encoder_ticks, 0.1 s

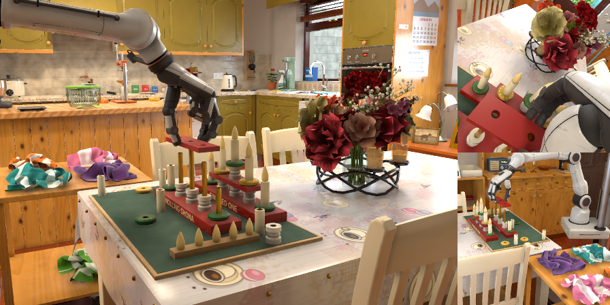R joints -18 16 82 -10 54 -21, 692 242 978, -1 0 -100, 92 39 -1, 51, tips 21 30 176, 34 101 178, 9 102 178, -15 61 79, -31 59 72. Torso joints 333. Camera 695 -863 1136, 8 98 -18, 100 -9 -1
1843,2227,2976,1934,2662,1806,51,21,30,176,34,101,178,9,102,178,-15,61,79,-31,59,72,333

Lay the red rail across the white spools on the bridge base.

1843,2228,3004,1947,2628,1812,36,22,47,173,33,93,176,9,93,175,-15,61,79,-30,59,72,333
